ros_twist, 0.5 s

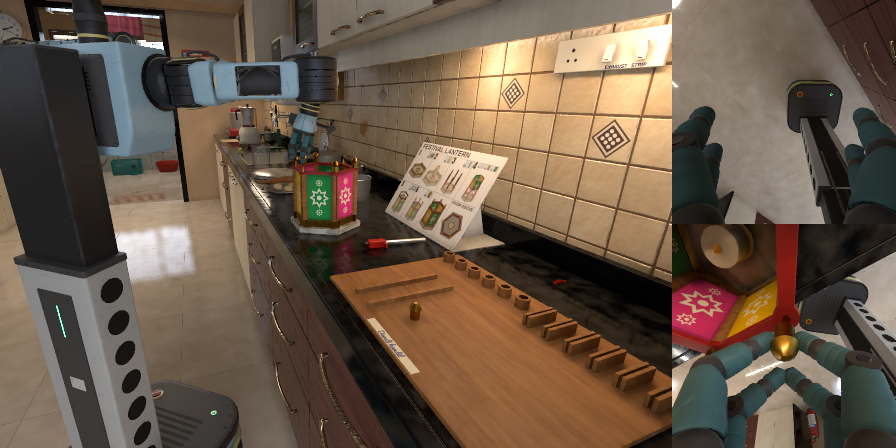R 408 -333 245, -4 26 -97, -99 -17 0, 12, tips 19 -14 130, 19 15 130, -19 6 130, -19 -5 130. L 378 250 359, 0 0 -100, 0 -100 0, 112, tips 19 66 131, 19 -66 131, -19 -66 131, -19 66 131. Base. Camera -631 -812 415, 90 30 -32, 32 -95 1

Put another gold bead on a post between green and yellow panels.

right_twist: {linear: {x: 0.001, y: 0.000, z: -0.020}, angular: {x: -0.01, y: -0.01, z: 0.00}}
right_gripper: {position: 0.001}
right_thumb: {thumb_x: 0.000, thumb_y: 0.000, thumb_z: 0.000}
right_index: {index_x: 0.000, index_y: 0.000, index_z: 0.000}
right_middle: {middle_x: 0.000, middle_y: 0.000, middle_z: 0.000}
right_ring: {ring_x: 0.000, ring_y: 0.000, ring_z: 0.000}
left_twist: {linear: {x: 0.000, y: 0.000, z: 0.000}, angular: {x: 0.00, y: 0.00, z: 0.00}}
left_gripper: {position: 0.112}
left_thumb: {thumb_x: 0.000, thumb_y: 0.000, thumb_z: 0.000}
left_index: {index_x: 0.000, index_y: 0.000, index_z: 0.000}
left_middle: {middle_x: 0.000, middle_y: 0.000, middle_z: 0.000}
left_ring: {ring_x: 0.000, ring_y: 0.000, ring_z: 0.000}
cmd_vel: {linear: {x: 0.000, y: 0.000}, angular: {z: 0.000}}
